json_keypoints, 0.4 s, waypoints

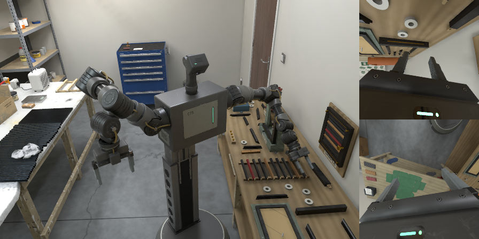R 378 -538 1358, 0 0 -100, 0 100 0, 110. L 441 535 919, 78 -7 -62, 26 94 23, 52. Base. Camera 1156 -702 2001, -76 43 -49, 51 86 -5
{"right": {"points": [377.9, -537.8, 1477.6, 377.9, -602.8, 1357.6, 377.9, -472.8, 1357.6]}, "left": {"points": [346.9, 543.3, 992.5, 450.7, 568.8, 927.0, 431.5, 501.1, 910.2]}, "base": [0.0, 0.0, 0.000]}

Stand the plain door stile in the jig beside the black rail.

{"right": {"points": [378.1, -538.0, 1477.2, 378.1, -603.0, 1357.2, 378.1, -473.0, 1357.2]}, "left": {"points": [379.0, 580.0, 1002.1, 473.3, 592.5, 920.4, 439.4, 530.7, 904.0]}}
